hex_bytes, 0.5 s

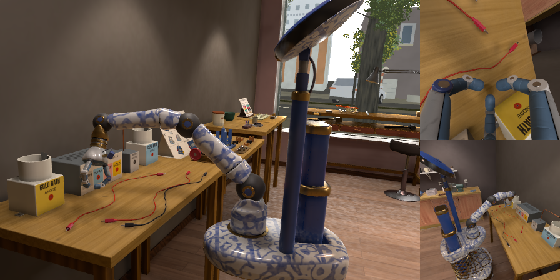R -414 431 1156, -5 87 -49, -93 -22 -30, 24, tips 0 -20 133, 17 10 132, -17 10 133. Base. Camera 1374, 1 20 98, 100 -4 0

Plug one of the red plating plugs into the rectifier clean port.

B199AEB8B88089F69FD3B800800800800800800800800800800800800
